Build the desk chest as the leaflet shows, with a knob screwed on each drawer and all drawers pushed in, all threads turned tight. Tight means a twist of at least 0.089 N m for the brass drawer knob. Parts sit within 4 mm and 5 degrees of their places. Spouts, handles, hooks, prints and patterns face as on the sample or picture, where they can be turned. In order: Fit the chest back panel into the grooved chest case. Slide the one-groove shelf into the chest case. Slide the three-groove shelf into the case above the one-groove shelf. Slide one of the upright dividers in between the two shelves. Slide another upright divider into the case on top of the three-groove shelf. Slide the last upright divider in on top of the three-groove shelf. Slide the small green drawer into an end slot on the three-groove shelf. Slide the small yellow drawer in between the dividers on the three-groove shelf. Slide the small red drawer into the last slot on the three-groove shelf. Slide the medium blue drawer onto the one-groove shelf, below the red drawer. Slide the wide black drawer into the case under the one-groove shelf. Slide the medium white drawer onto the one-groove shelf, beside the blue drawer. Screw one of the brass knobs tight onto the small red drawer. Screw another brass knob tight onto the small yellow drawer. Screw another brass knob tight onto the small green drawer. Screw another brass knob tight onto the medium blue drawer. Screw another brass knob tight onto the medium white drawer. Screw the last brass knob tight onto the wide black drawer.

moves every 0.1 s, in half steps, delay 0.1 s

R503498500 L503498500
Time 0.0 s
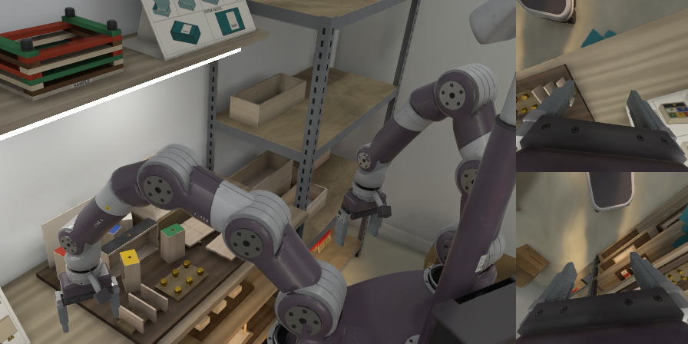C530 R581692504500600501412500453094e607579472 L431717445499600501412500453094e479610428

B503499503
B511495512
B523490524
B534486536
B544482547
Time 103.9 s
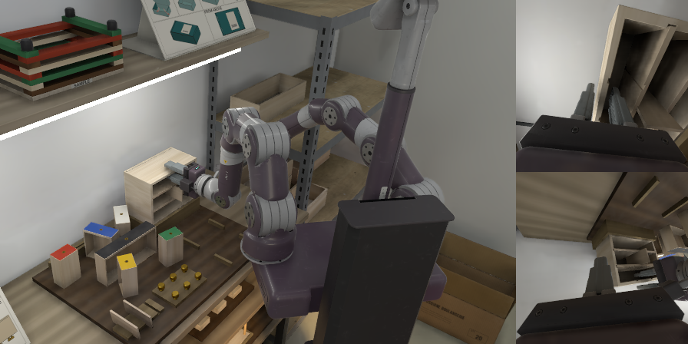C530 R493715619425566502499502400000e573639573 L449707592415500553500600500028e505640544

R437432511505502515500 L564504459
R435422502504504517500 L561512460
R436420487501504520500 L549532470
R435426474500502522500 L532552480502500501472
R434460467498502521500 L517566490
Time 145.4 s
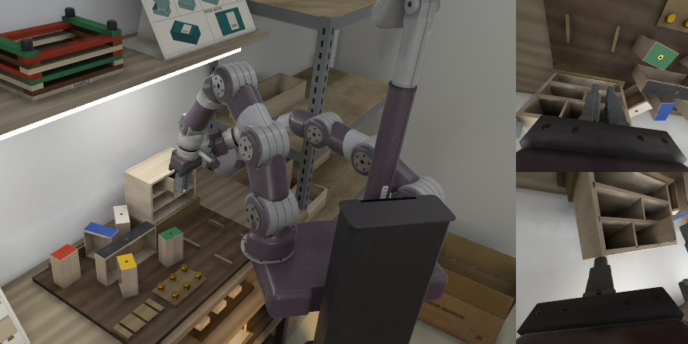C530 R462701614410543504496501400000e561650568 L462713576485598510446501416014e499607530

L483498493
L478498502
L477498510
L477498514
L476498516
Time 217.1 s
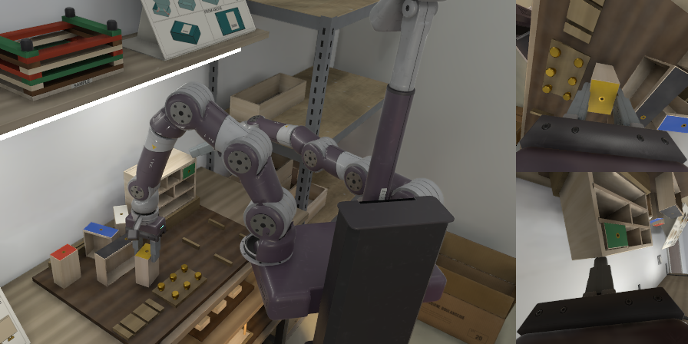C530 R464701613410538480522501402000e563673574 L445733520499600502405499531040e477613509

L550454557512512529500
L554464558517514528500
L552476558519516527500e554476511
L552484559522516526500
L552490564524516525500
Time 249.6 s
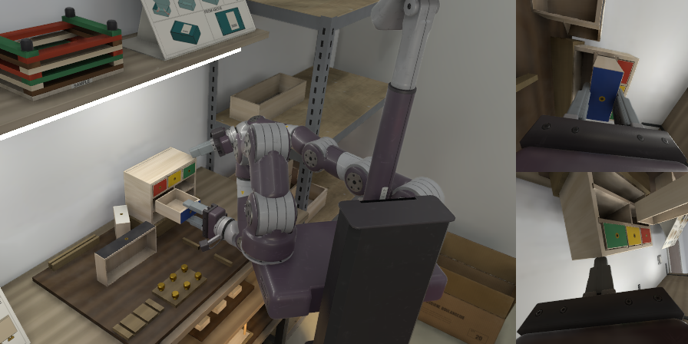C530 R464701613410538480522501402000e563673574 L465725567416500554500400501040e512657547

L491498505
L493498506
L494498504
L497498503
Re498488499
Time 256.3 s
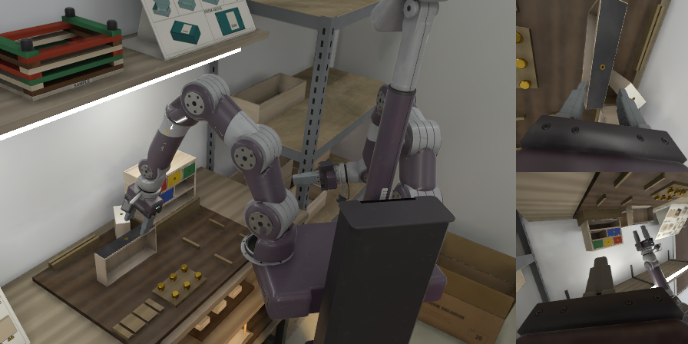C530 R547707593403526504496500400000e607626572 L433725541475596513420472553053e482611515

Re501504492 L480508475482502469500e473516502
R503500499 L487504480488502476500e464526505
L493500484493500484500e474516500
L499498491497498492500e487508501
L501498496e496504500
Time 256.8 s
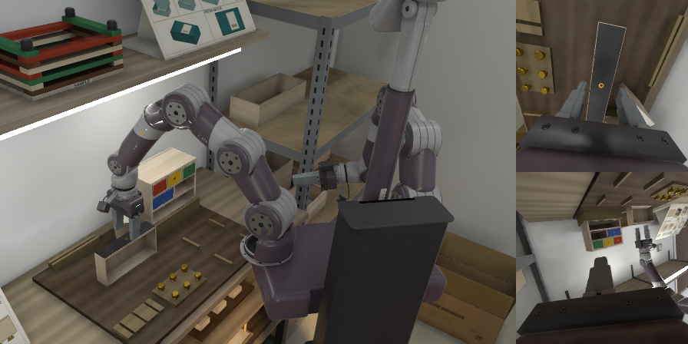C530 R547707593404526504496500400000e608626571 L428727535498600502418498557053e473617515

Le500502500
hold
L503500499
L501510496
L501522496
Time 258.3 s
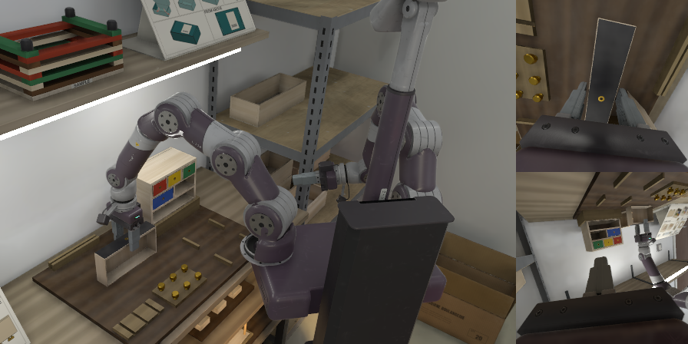C530 R547707593404526504496499400000e608627571 L428737535500600501417499556041e468624517

hold
hold
hold
hold
L503482499
L505466498500496500500
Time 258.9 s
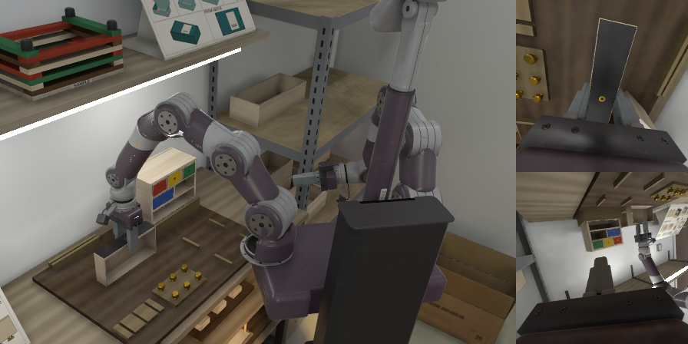C530 R547707593404526504496499400000e608627571 L428737535500600501417499556041e468624517

L519460497500484500500
L533464494500472500500
L539470494499464502500
L542474493499462502500
L541476495501462503500
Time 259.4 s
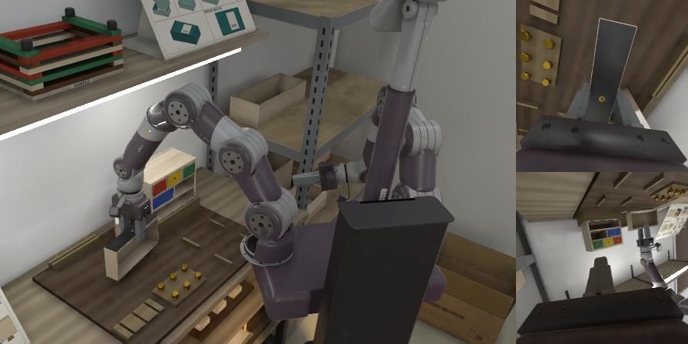C530 R547707593404526504496499400000e608627571 L434728534498600501407498537041e474617515

L540478497503462503500
L540478497505462504500
L539480499505462504500
L539482500507462505500
L538482502507462505500
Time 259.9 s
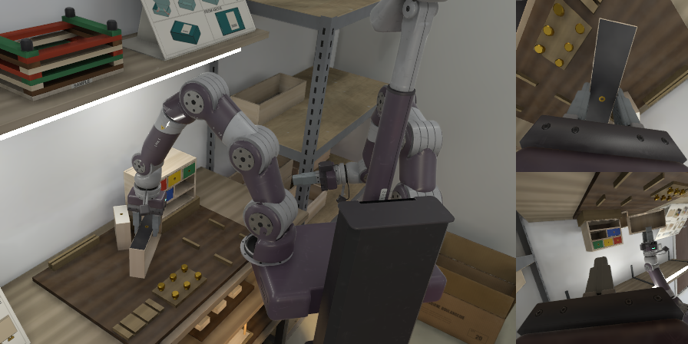C530 R547707593404526504496499400000e608627571 L444723534494600503400494503041e483609513

L538484502509462506500
L537484504509464506500
L536486506509464506500
L536488506511462504500
L538490509511462504500
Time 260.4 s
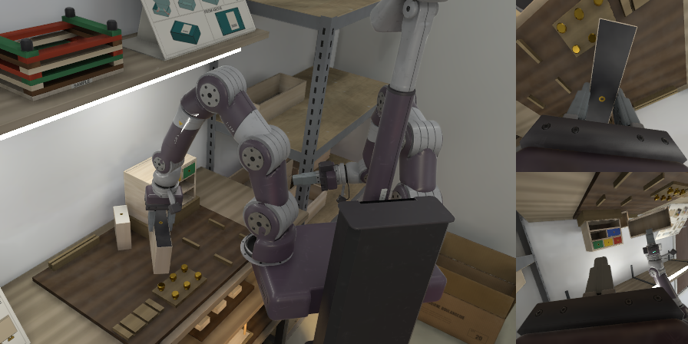C530 R547707593404526504496499400000e608627571 L453719535487599507405490469041e493604512

L535490510514464503500
L534490512514464503500
L534492512514464501500
L533494513516464502500
L533494515516466502500
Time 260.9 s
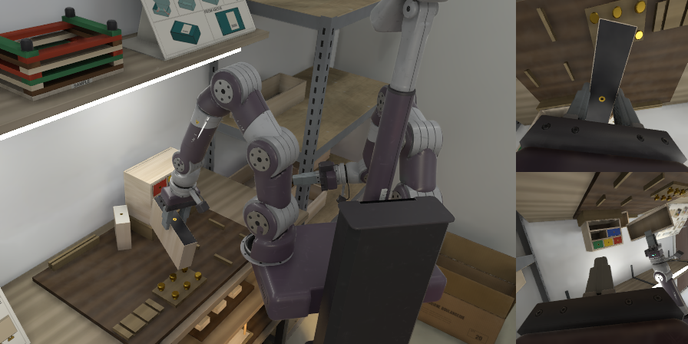C530 R547707593404526504496499400000e608627571 L461717538480597514422493438041e500601510

L533496515517466500500
L532498517520466499500
L531498519520466499500
L529498520520468497500
L527498519520470497500
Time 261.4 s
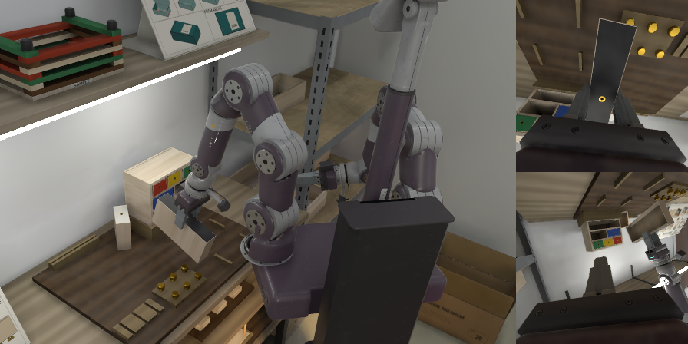C530 R547707593404526504496499400000e608627571 L469717542474594522445504417041e507600509

L524498516520472497500
L524500516520472497500e516510491
L524502520522472494500
L524504525525470493500
L523504524526468495500
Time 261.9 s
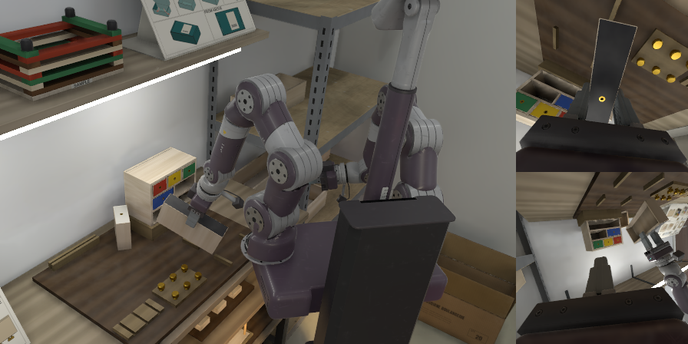C530 R547707593404526504496500400000e607626571 L475718548470590532469522408041e514604505

L523504524525470497500
L521506523523470501500
L518508525523470501500
L516508524525470502500
L514508523528470500500
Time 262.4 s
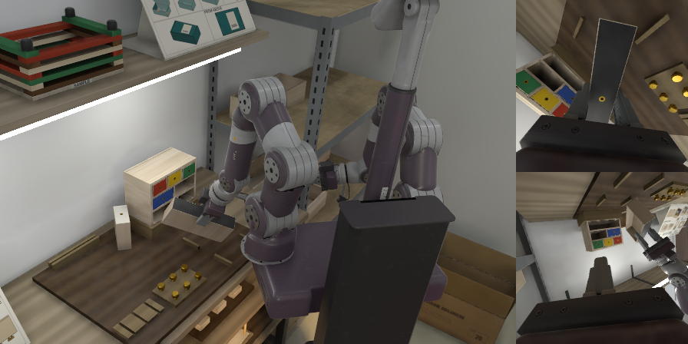C530 R547707593404526504496499400000e607626571 L480720554460582541495543410041e515607509

L511508522528472500500
L509508521529474499500
L509508521530474499500
L507510520531476497500
L507510520532478496500
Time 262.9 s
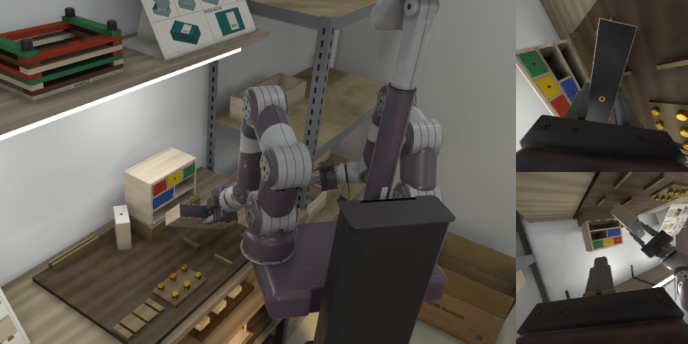C530 R547707593404526504496499400000e607626571 L482723560449571549517564425041e517614516

L505508519532478496500
L503508519532478496500
L501510518532480496500
L501512518533482498500
L500514522533484503500
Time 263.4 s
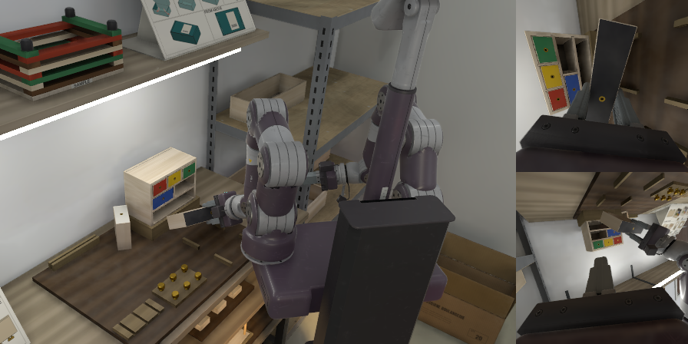C530 R547707593404526504496499400000e607626571 L483726566441557557532582451041e519623521

L497516525532486511500
L491518527531490519500
L489520528528492526500
L486520525526492528500
L483520521525490529500e507600602
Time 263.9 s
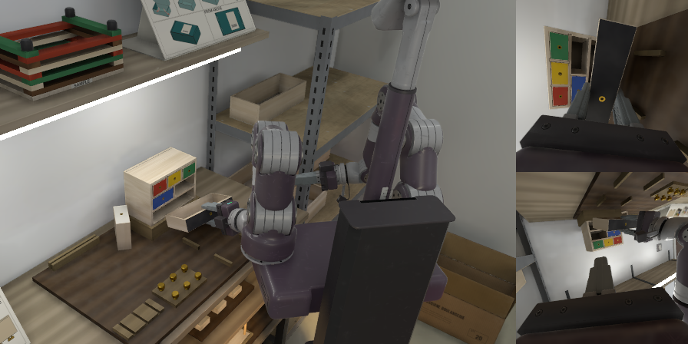C530 R547707593404526504496500400000e607626571 L481731572429530563522595479041e523642531

Re499500502 L478522517523486529500e503600607
L473524513521482528500
L475520509517484522500
L482512501511488515500
L490506498505492509500
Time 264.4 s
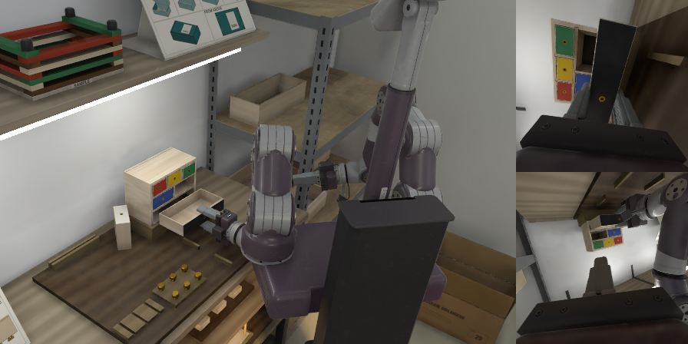C530 R547707593404526504496499400000e607626572 L475737576417502556501600499041e524665548

hold
hold
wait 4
L499498497
hold
hold
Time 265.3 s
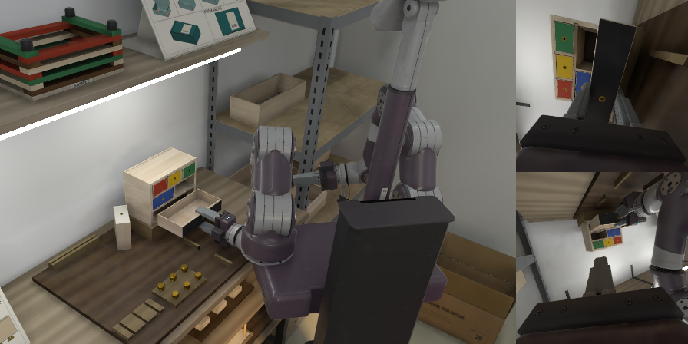C530 R547707593404526504496499400000e607626572 L474737576416499554499600500041e523669549

hold
L492498503
L484500509498500499500
L481500510
L484500507
L487498506
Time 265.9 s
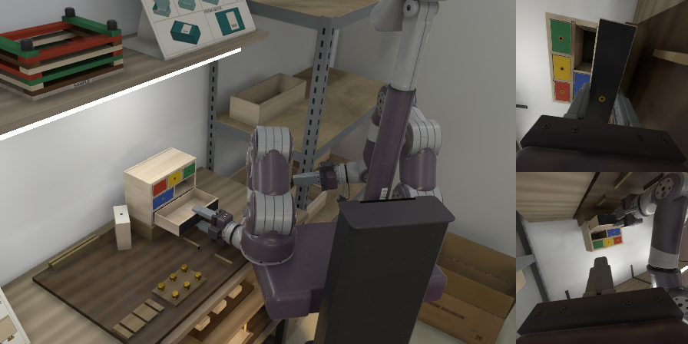C530 R547707593404526504496499400000e607626572 L471738578416500554499600499041e521669549

L491498505
L495498502
hold
hold
hold
L492496503
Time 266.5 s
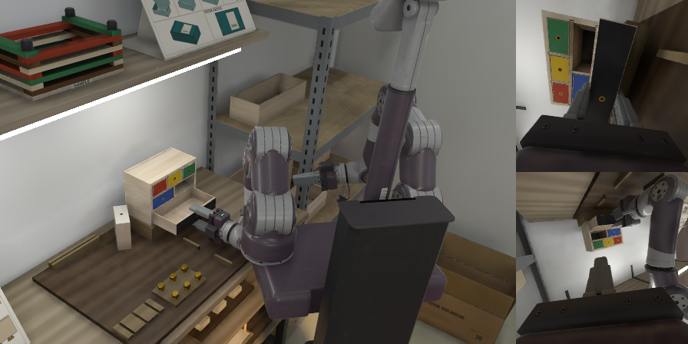C530 R547707593404526504496499400000e607626572 L469738579416500554500600499041e518669549

L481496510
L469498518
L463498522
L461498523
L463496522
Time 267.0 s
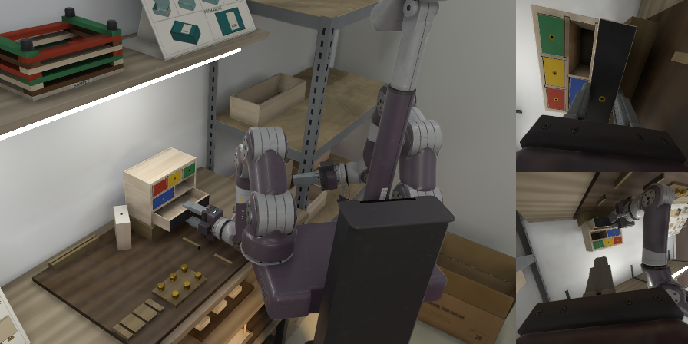C530 R547707593404526504496499400000e607626572 L462738583416500554500600499041e513669549

L474496516
L484496509500500500511
L493498501500500500500
L498498499
hold
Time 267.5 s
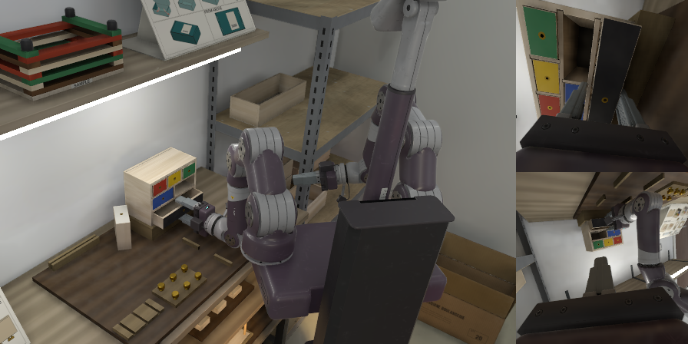C530 R547707593404526504496500400000e607626572 L457738587416501554500600499052e508668549

L503498497
L512498492
L521498485
L527498481
L526498483
L517498490
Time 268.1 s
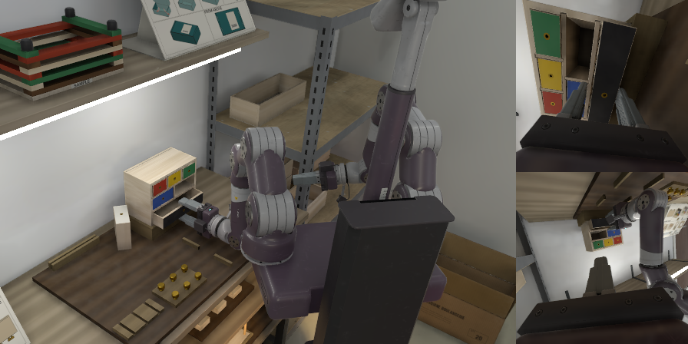C530 R547707593404526504496499400000e607626572 L461738584416501554500600499052e511668549

L507500494
hold
L499498497500500500468
hold
L501498498
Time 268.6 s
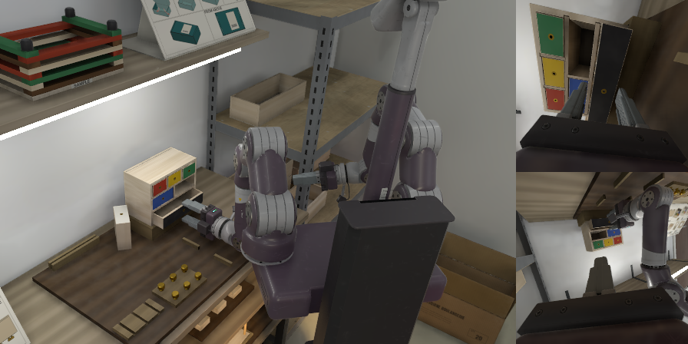C530 R547707593404526504496499400000e607626572 L463738583416501554500600499046e513668549

hold
hold
L495498502
L490498504
L484498509
L478498513
